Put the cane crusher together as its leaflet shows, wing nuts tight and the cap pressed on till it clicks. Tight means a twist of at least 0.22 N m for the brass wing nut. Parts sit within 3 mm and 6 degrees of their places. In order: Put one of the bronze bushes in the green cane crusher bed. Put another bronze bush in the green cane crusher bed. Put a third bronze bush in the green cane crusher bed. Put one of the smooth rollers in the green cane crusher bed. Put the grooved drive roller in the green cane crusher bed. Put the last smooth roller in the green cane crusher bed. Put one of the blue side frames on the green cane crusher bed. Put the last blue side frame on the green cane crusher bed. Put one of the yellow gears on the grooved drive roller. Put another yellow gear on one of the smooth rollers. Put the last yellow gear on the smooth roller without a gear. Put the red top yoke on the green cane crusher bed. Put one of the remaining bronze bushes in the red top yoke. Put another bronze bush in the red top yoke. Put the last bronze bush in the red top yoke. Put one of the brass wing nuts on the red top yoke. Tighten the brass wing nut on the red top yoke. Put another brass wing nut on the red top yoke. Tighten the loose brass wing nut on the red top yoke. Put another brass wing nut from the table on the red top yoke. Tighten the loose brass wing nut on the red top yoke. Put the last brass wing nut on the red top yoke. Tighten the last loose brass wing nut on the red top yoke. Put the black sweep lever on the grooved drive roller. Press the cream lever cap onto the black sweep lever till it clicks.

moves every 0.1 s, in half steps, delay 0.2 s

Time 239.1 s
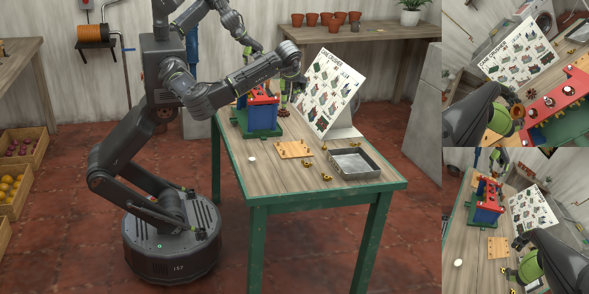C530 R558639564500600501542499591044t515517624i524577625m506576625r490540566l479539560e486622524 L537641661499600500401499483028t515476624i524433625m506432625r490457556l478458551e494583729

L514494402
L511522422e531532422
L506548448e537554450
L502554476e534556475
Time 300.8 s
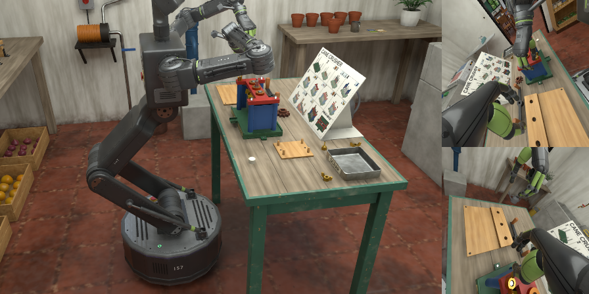C530 R523651687500600501558500582029t502532620i524576626m506576625r490540566l478540559e536611592 L529639739500600500451500587045t515483624i524423625m506423625r490460566l479461559e455620781

R524476399500494500500
R525486394t506494501
R526488395498496501500e463520398
R525488396498494501500e454520399
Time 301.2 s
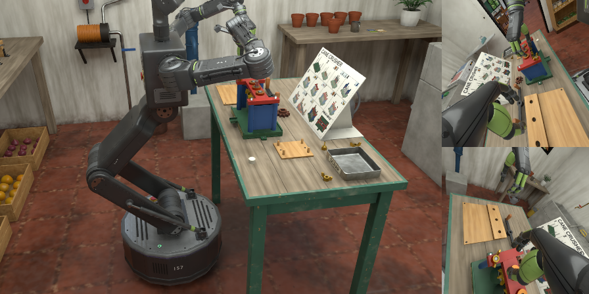C530 R529644668500600501555499583043t513519625i524577626m507577625r490540566l478540559e531613570 L528639738500600500451500587045t515483624i524423625m506423625r490460566l479461559e455620781

R525488396e448522404
R526488395498496501500e441522409
R527488392498494501500
R525488394
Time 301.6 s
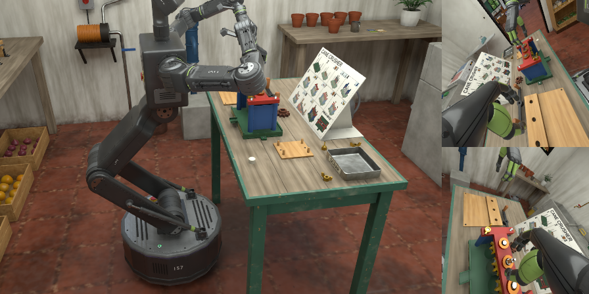C530 R535642645500600501553499585045t515517625i524577626m507577625r490540566l478540559e520618549 L528639738500600500451500587045t515483624i524423625m506423625r490460566l479461559e454621781

R526488395500496500500
R526488398500494500500
R526488398
R526488395498496501500
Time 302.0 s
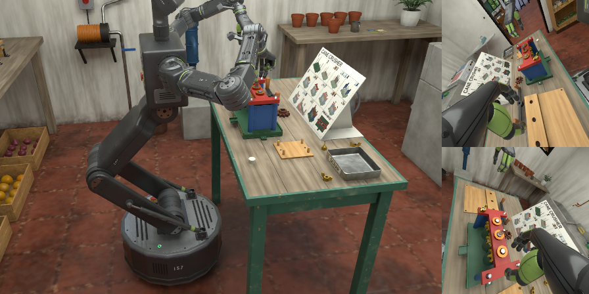C530 R541639622501600501550499587045t515517625i524577626m507577625r490540566l478540559e506623534 L528639738500600500451500587045t515483624i524423625m506423625r490460566l479461559e455621781

R525488396500494503500
R526488395
R526488395500496500500
R526488398499496498500
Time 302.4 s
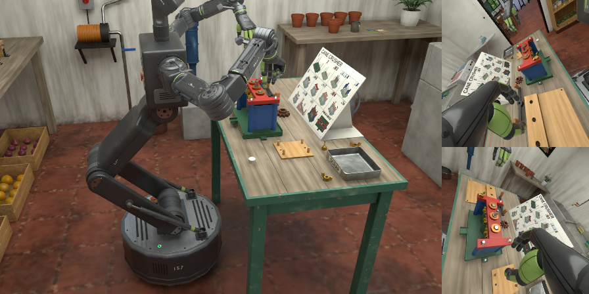C530 R547637600499600501547500588045t515517625i524577626m507577625r490540566l478540559e494626527 L528639738500600500451500587045t515483624i524423625m506423625r490460566l479461559e455621781

R526488398499496498500
R524488399500494500500
R524492399
R519508426497496500500
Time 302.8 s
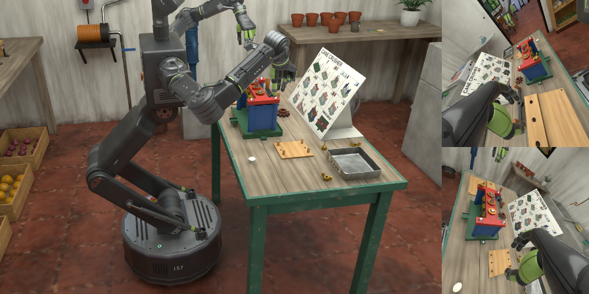C530 R554635577500600501545499590045t515517625i524577626m507577625r490540566l478540559e490627525 L528639738500600500451500587045t515483624i524423625m506423625r490460566l479461559e455621781

R510526463497498500500
R502526489
R497512500
hold
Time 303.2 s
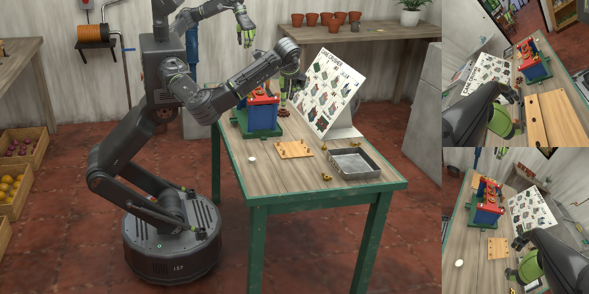C530 R558638563500600501543500591045t515517625i524577626m507577625r490540566l478540559e488628524 L528639738500600500451500587045t515483624i524423625m506423625r490460566l479461559e455621781

hold
hold
hold
hold
R498496504
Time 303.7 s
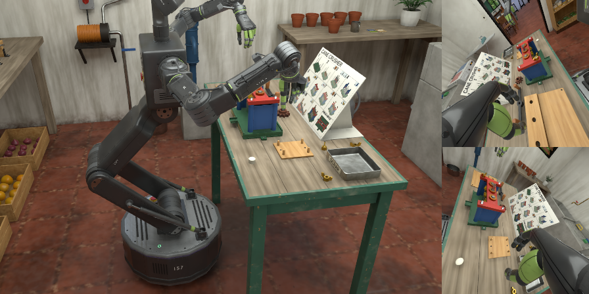C530 R558639563500600500543500590045t515517625i524577626m507577625r490540566l478540559e488628524 L528639738500600500451500587045t515483624i524423625m506423625r490460566l479461559e455621781

hold
hold
R497498502
hold
hold
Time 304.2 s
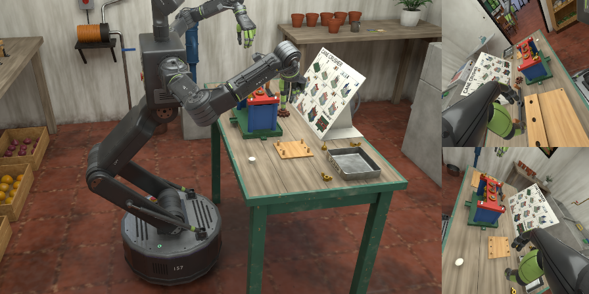C530 R558639564500600500543500590045t515517625i524577626m507577625r490540566l478540559e488628524 L528639738500600500451500587045t515483624i524423625m506423625r490460566l479461559e455621781

B505493504
B513481510
B521470516
B525464518
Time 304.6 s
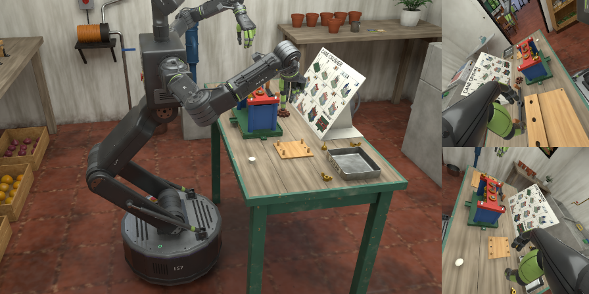C530 R559638564501600500542500591045t515517625i524577626m507577625r490540566l478540559e493628522 L528639738501600500450501587045t515483624i524423625m506423625r490460566l479461559e456621778

B524466517
B517476512
hold
hold
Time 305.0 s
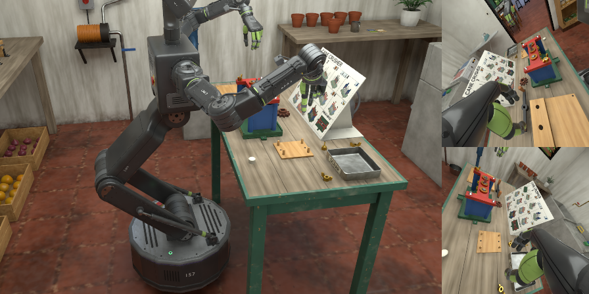C530 R578640557499600501537500593045t515517625i524577626m507577625r490540566l478540559e511628514 L539639729500600501446499584045t515483624i524423625m506423625r490460566l479461559e462621768

hold
hold
hold
hold
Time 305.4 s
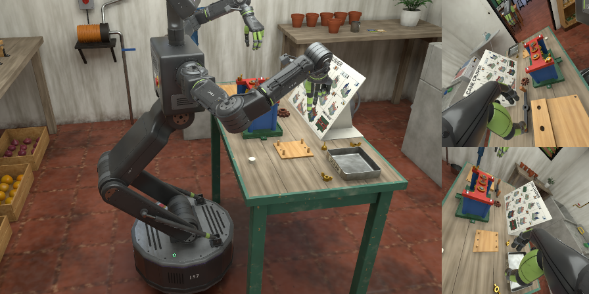C530 R577638559501600500537500593045t515517625i524577626m507577625r490540566l478540559e511628514 L537639731501600500445501584045t515483624i524423625m506423625r490460566l479461559e462621768

hold
hold
hold
hold
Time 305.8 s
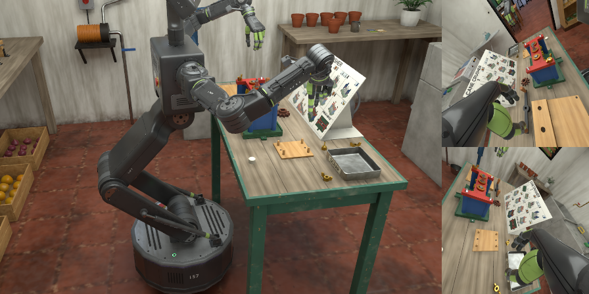C530 R579639557500600500537500593045t515517625i524577626m507577625r490540566l478540559e511628514 L539639730500600500445500584045t515483624i524423625m506423625r490460566l479461559e462621768

R498476501
R500452500500502500500
R502438503500512500500
R503440508500522500500t500506500i500494500m500495500
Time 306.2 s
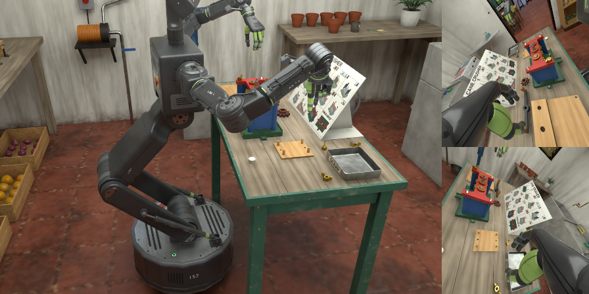C530 R578636558500600500537500593045t515517625i524577626m507577625r490540566l478540559e513627515 L538639730500600500445500584045t515483624i524423625m506423625r490460566l479461559e462621768

R509468518497532500500
R519502528497536500500t500506500i500494500m500495500
R526528538500538500500t501503499m500499499
R530542543500538500500t501510498i499495499m500495499r500500499l501500499
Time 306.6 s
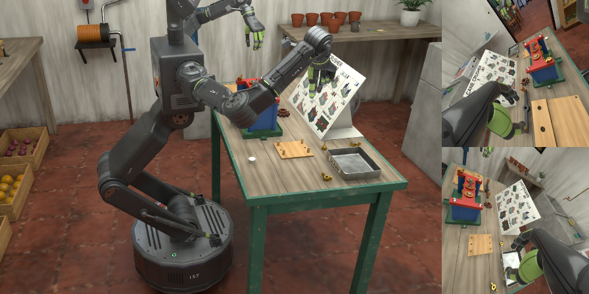C530 R580627561500600500554500584035t515522625i524572626m507573625r490540566l478540559e516625517 L538639730500600500445500584045t515483624i524423625m506423625r490460566l479461559e462621768

R530548543499538498500t500504499i499497499m500498499r500500501l501499500
R531548544499538498500t500508498i499495499m500496499r500500498l501500498
R531548544499538498500t500495501i500502501m500500501r500500501l500500501
R531546544499538498500t500495501m500501501l500500501
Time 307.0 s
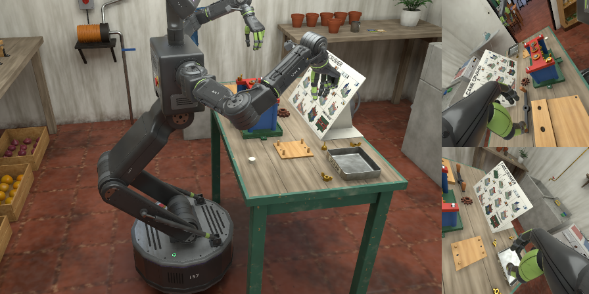C530 R587637570499600500575501566024t515529623i523567625m506569624r490540565l479539559e518627517 L538639730500600500445500584045t515483624i524423625m506423625r490460566l479461559e462621768

R530546543500538497500
R531546544500538497500
R530546543499538498500e535504526
R530546543499536498500e540504530
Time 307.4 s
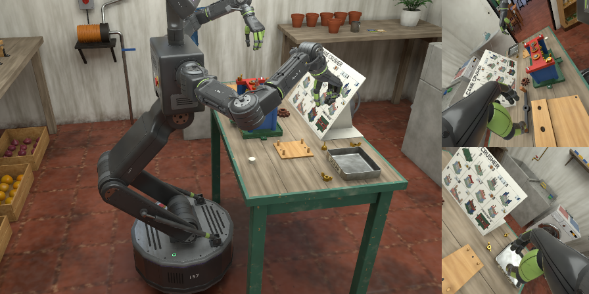C530 R594647579500600500591500542030t515525624i523569626m506569625r490540566l479539560e523629521 L538639730500600500445500584045t515483624i524423625m506423625r490460566l479461559e462621768

R530546543499538498500e541506534
R528550541500538500500
R525550534499538498500
R520554527499538498500
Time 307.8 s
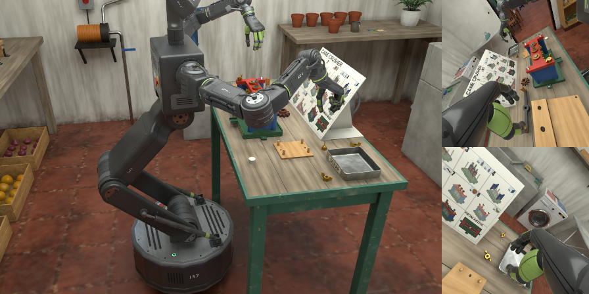C530 R602658589500600500599500515030t515524624i523569626m506570625r490540566l479539560e532630528 L538639730500600500445500584045t515483624i524423625m506423625r490460566l479461559e462621768

R513558520499538498500
R507564512499536498500
R502570506499530498500
R500574500500520500500
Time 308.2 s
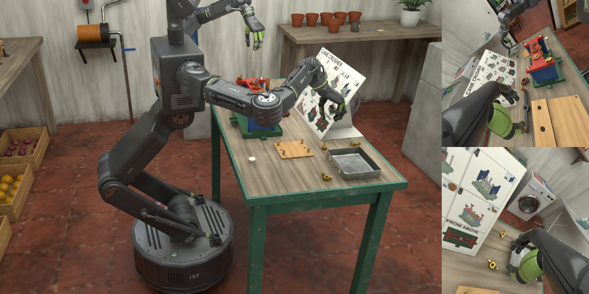C530 R606671595500600500599500487030t515524624i523569626m506570625r490540566l479539560e539635535 L538639730500600500445500584045t515483624i524423625m506423625r490460566l479461559e462621768

R499564498
R497550500500502500500
R497526500
hold
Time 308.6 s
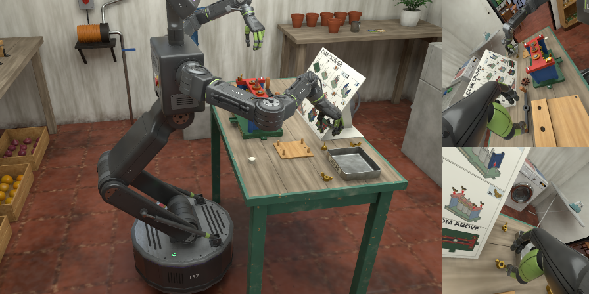C530 R606686595499600500597501474030t515524624i523569626m506570625r490540566l479539560e539640537 L538639730500600500445500584045t515483624i524423625m506423625r490460566l479461559e462621768

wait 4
R499498498
hold
R499498498
hold
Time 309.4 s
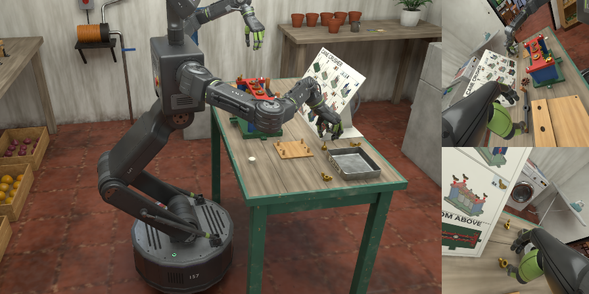C530 R606688595499600500597500474030t515524624i523569626m506570625r490540566l479539560e539641537 L538639730500600500445500584045t515483624i524423625m506423625r490460566l479461559e462621768

hold
R496512498e499498498
R492528496
R490534497
R494536499500502500500
R497532500
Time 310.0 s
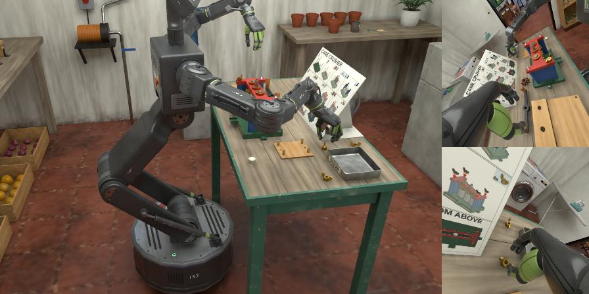C530 R606692595499600500597501474030t515524624i523569626m506570625r490540566l479539560e539642536 L538639730500600500445500584045t515483624i524423625m506423625r490460566l479461559e462620768

R497528500
R499516498
hold
R497498500
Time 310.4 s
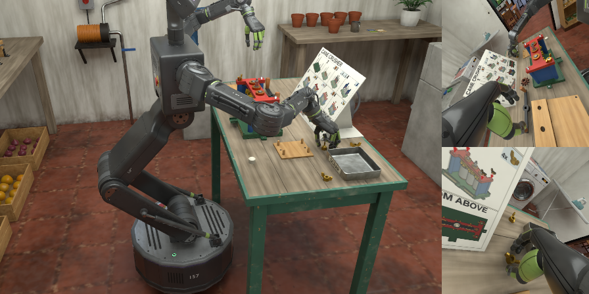C530 R605699595499600500596501474030t515524624i523569626m506570625r490540566l479539560e538644537 L538639730500600500445500584045t515483624i524423625m506423625r490460566l479461559e462620768

Rt500505500i500494499m500495500
hold
Ri500494500m500495500
Rt500504500i500496500m500495500
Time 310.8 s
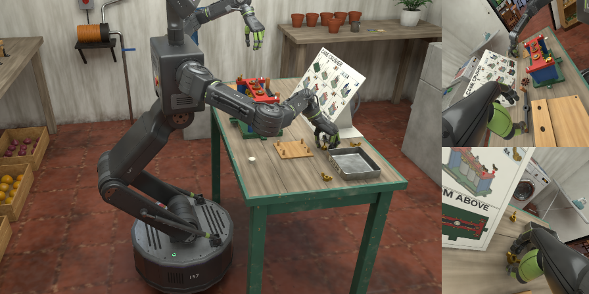C530 R605699595499600500596501474023t515528624i523565625m506566625r490540566l479539560e538644537 L538639730500600500445500584045t515483624i524423625m506423625r490460566l479461559e462620768

Rt500503500i500496500m500495500
Rt500503500i500495500m500495500
Rt500504500i500495500m500495500
Rt500501500i501500500m500499500
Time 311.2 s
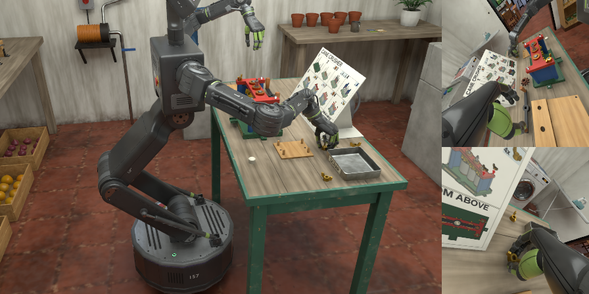C530 R605699595499600500596501474015t515531624i523560625m507561625r490540566l479539560e538644537 L538639730500600500445500584045t515483624i524423625m506423625r490460566l479461559e462620768

Rt500507498i500498499m500498499r500500499l500500499
Rt501513496i499496498m499495497r500500497l500500497
Rt501516494i498494497m499493496l501500497
Rt501514495r500500497
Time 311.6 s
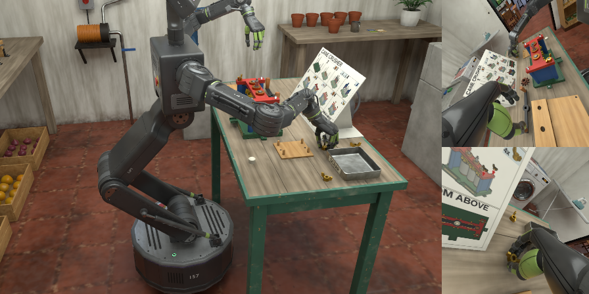C530 R605699595499600500596501474013t515532624i524559625m506560626r490540565l479539559e538644537 L538639730500600500445500584045t515483624i524423625m506423625r490460566l479461559e462620768

R499496498t501510498i499495499m500494498r500500497l501501497
R499494498
R499488498r500500497
R498472501t500510497r500500497l500500498
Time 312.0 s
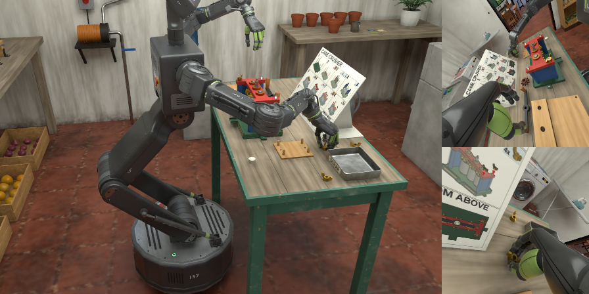C530 R605699595499600500596501474012t515533624i523559625m506560625r490540561l479540555e538644537 L538639730500600500445500584045t515483624i524423625m506423625r490460566l479461559e462620768

R498454501
R500446500r500501497l500500498
R499450498
R497468500
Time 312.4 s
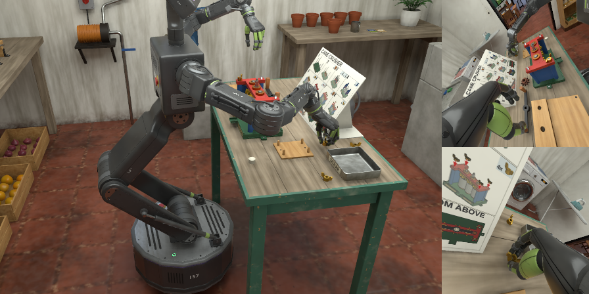C530 R605691595499600500596500474012t515533624i523559625m506560626r491540558l479540553e539642536 L538639730500600500445500584045t515483624i524423625m506423625r490460566l479461559e462620768

Rt501510497r499501499l500501499
hold
hold
Rr500501499l500501499
R497496500
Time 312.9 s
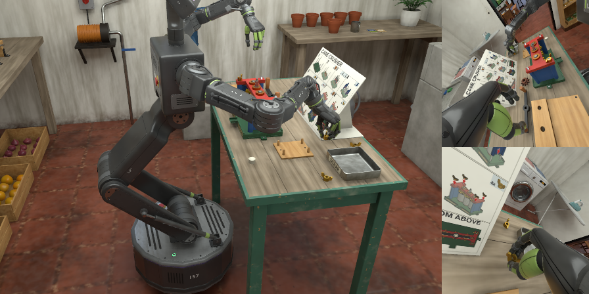C530 R605687595499600500596501474012t515533624i523559625m506560626r490542556l478541551e539640536 L538639730500600500445500584045t515483624i524423625m506423625r490460566l479461559e462620768

R495480504e503488500
R489464516502498499500
R472460543502494499500
R454460569500490500500
R447462582499488498500
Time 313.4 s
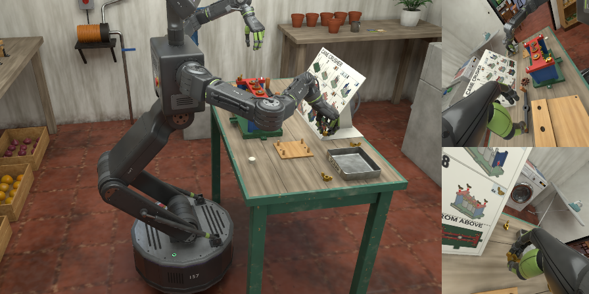C530 R602682599500600501597500476012t515533624i523559625m506560626r490542556l478542551e540638537 L538639730500600500445500584045t515483624i524423625m506423625r490460566l479461559e462621768

R447462585500486500500t501511497i499495498m500493497r500501500e531486544
R445462586500486500500t501510497
R442462586498488501500t501511497
R443462588498488501500t501510497
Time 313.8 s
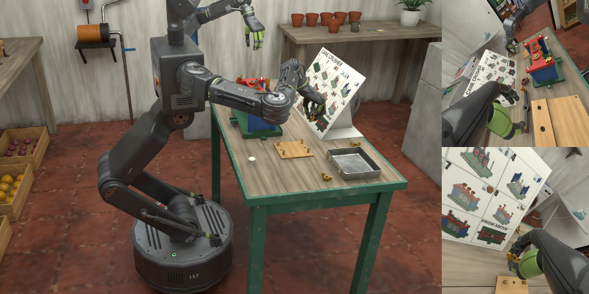C530 R591674618500600500599500485012t515533624i523559625m507560626r490543556l478542551e546636547 L538639730500600500445500584045t515483624i524423625m506423625r490460566l479461559e462621768

R447462585500488500500t501511496
R445462586503486500500t501510497e527466570
R442462586501486502500m499494497e522436569
R444460585500488500500t502511497m499493497e515416574
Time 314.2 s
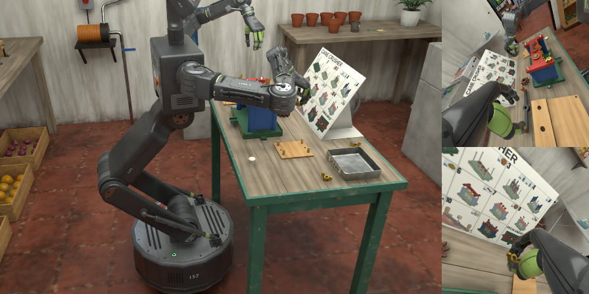C530 R578666637500600500600500495012t515532624i523558625m507560625r490543556l478542551e553632562 L538639730500600500445500584045t515483624i524423625m506423625r490460566l479461559e462621768

R445462584500488500500e508422577
R445460584500488500500t502513496e501430582
R445462584500488500500t501512497m500494498e495442584
R444462585501488502500t501511497e487440582
